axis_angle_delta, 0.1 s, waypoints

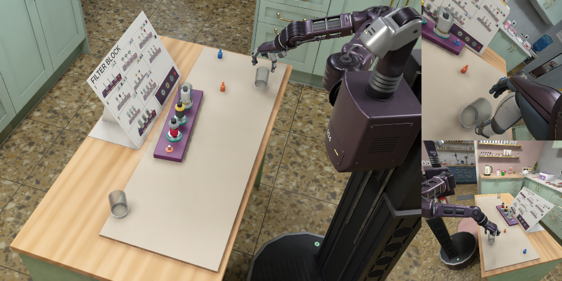R 160 -558 111, 0 0 -100, 74 -67 0, 61, tips 13 3 104, 20 76 105, 5 76 105, -8 34 56, -17 33 50. Base. Camera 562 749 1168, -11 -67 -74, -99 13 4

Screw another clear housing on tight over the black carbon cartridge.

position: 0.0 0.0 -2.1; rotation: 0.58 -0.32 -0.75 0.2; gripper: 6.1; thumb: -0.1 -0.1 0.0; index: 0.0 0.1 0.0; middle: 0.0 0.0 0.0; ring: 0.0 0.0 0.0; little: 0.0 0.0 0.0
base: 0.0 0.0 0.0
